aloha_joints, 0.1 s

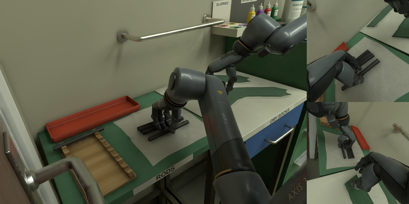R joints 50 79 -76 140 34 -50 58, 454 -112 102, 0 -2 -100, 84 55 -1, 31, tips 17 23 123, 26 71 124, 6 71 125, -15 71 121. L joints 8 16 -35 113 1 -77 28, 517 69 21, 0 0 -100, -97 25 0, 18, tips 17 -29 124, 25 -63 124, 6 -64 124, -14 -61 121. Torso joints 625. Camera 125 480 425, 66 -58 -48, -69 -72 -7
[0.141, 0.276, -0.615, 1.974, 0.017, -1.340, 0.489, 0.19, 0.017, -0.029, 0.124, 0.025, -0.063, 0.124, 0.006, -0.064, 0.124, -0.014, -0.061, 0.121, 0.877, 1.385, -1.322, 2.449, 0.598, -0.871, 1.010, 0.33, 0.017, 0.023, 0.123, 0.026, 0.071, 0.124, 0.006, 0.071, 0.125, -0.015, 0.071, 0.121, 0.625]

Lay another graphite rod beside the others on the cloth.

[0.166, 0.291, -0.596, 2.019, 0.051, -1.398, 0.485, 0.22, 0.017, -0.027, 0.124, 0.025, -0.065, 0.124, 0.006, -0.068, 0.125, -0.014, -0.064, 0.121, 0.874, 1.382, -1.324, 2.447, 0.592, -0.871, 1.011, 0.33, 0.017, 0.023, 0.123, 0.026, 0.070, 0.125, 0.006, 0.071, 0.125, -0.015, 0.071, 0.121, 0.627]
